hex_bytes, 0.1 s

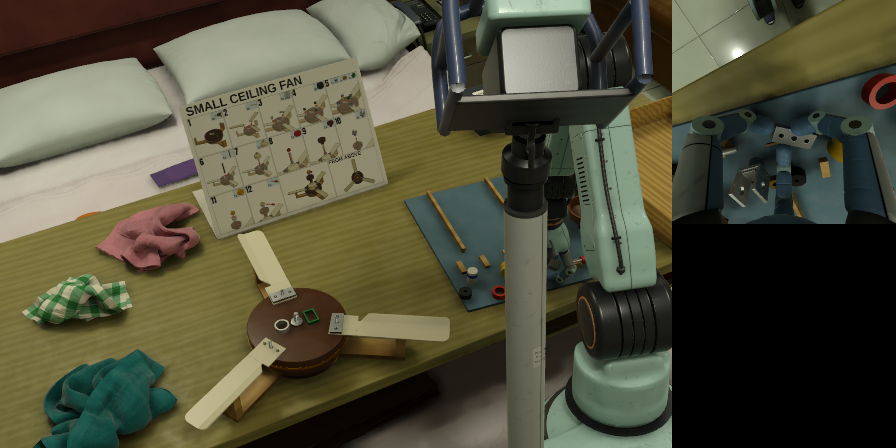R 344 1282 1300, 0 100 0, -87 0 49, 25, tips 0 -21 132, 15 8 131, -21 12 133. Base. Camera 1290, -4 65 76, 100 6 0

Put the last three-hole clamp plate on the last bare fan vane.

81880B776800800800F27800800800800800800800800800800800800
